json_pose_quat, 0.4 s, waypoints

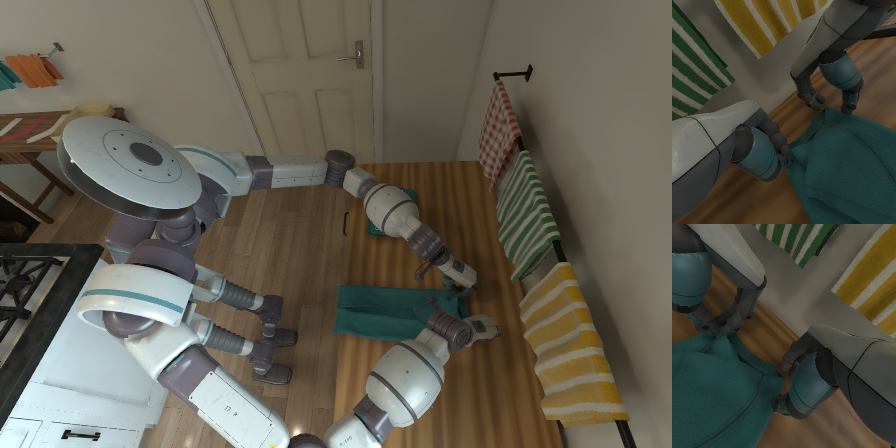R 881 -92 821, 3 1 -100, 96 28 3, 44, tips 21 26 153, 30 90 155, 6 90 155. L 852 52 836, 6 -2 -100, -96 26 -6, 0, tips 22 -54 150, 29 -71 154, 6 -68 153. Base. Camera 610 -421 1886, -14 57 -81, 99 8 -12
{"right": {"position": [0.881, -0.092, 0.821], "rotation": [0.008, 0.599, 0.800, 0.014], "gripper": 0.044, "thumb": [0.021, 0.026, 0.153], "index": [0.030, 0.090, 0.155], "middle": [0.006, 0.090, 0.155]}, "left": {"position": [0.852, 0.052, 0.836], "rotation": [0.016, -0.610, 0.792, -0.024], "gripper": 0.000, "thumb": [0.022, -0.054, 0.150], "index": [0.029, -0.071, 0.154], "middle": [0.006, -0.068, 0.153]}, "base": [0.000, 0.000, 0.000]}

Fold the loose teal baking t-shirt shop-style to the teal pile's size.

{"right": {"position": [0.883, -0.087, 0.808], "rotation": [0.008, 0.599, 0.801, 0.014], "middle": [0.006, 0.091, 0.155]}, "left": {"rotation": [0.015, -0.609, 0.793, -0.019], "thumb": [0.026, -0.081, 0.137], "index": [0.029, -0.051, 0.145], "middle": [0.007, -0.061, 0.149]}, "base": [0.001, 0.000, 0.000]}
